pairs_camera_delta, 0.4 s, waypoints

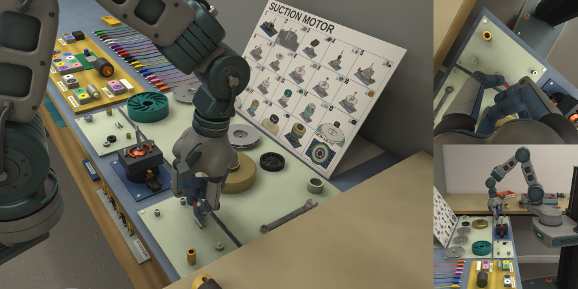R -37 108 713, -16 84 51, -42 -53 74, 14, tips 0 -16 157, -15 0 128, 0 17 158, 23 0 97. Base. Camera 1349, 1 -81 -58

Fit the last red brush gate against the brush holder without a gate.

position x=-28 y=-40 z=+5 rotation rx=-0.2 ry=+20.9 rz=+12.3 grip=-14 thumb thumb_x=+0 thumb_y=+6 thumb_z=-2 index index_x=-3 index_y=+0 index_z=-3 middle middle_x=+0 middle_y=-10 middle_z=-5 ring ring_x=+1 ring_y=+0 ring_z=+1 | base forward=+0 left=+0 turn_left=+0.0
